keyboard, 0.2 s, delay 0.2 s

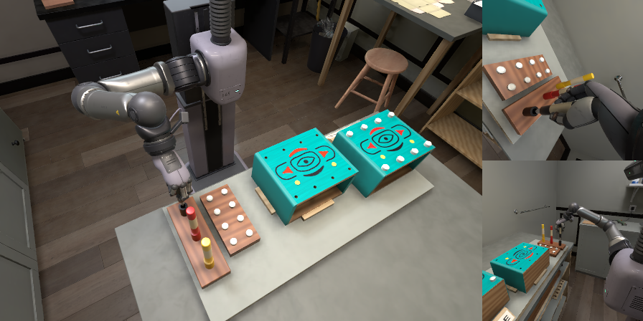R -122 544 314, -15 99 -5, 63 6 -77, 12, tips 13 27 105, 19 52 105, 6 50 105, -8 36 47. Base. Camera 708, 4 80 60, 100 -4 0

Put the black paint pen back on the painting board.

> f10 x12
